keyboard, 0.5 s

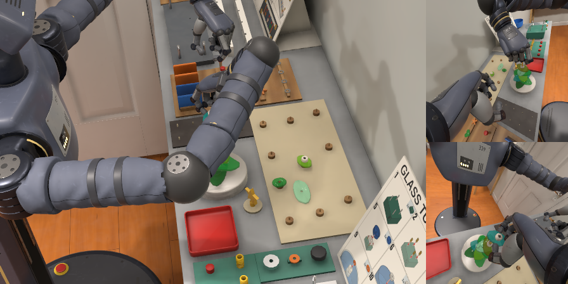R -79 997 1103, -11 99 -13, -80 0 60, 15, tips 17 26 107, 17 66 108, 6 45 63, -10 42 56, -21 41 51. L -87 965 1283, -22 94 -27, -79 -1 62, 16, tips 17 -26 107, 18 -68 108, 7 -44 74, -9 -41 66, -21 -39 60. Camera 2012, -5 69 72, 100 8 0

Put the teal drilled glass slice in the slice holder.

R> d47 r14 w20 e14 x15
